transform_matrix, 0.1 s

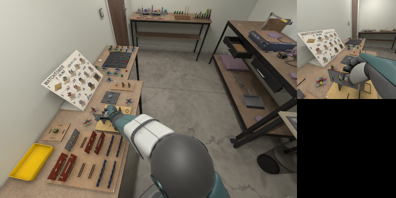R 1 686 140, -53 45 -72, 65 76 0, 0, tips 15 42 124, 24 54 125, 7 54 125. Base. Head 52 50. Camera -13 234 732, 39 51 -77, 79 -61 0
matrix: -0.547 0.652 -0.525 0.001 0.470 0.758 0.452 0.686 0.693 0.001 -0.721 0.140; gripper: 0.000; thumb: 0.015 0.042 0.124; index: 0.024 0.054 0.125; middle: 0.007 0.054 0.125
base: 0.000 0.000 0.000
head: 0.914 0.874

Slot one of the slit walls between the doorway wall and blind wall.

matrix: -0.547 0.650 -0.527 0.000 0.469 0.760 0.451 0.686 0.693 0.000 -0.721 0.140; thumb: 0.023 0.085 0.095; index: 0.018 0.030 0.113; middle: 0.004 0.029 0.109
base: -0.027 0.001 -0.050
head: 0.912 0.874
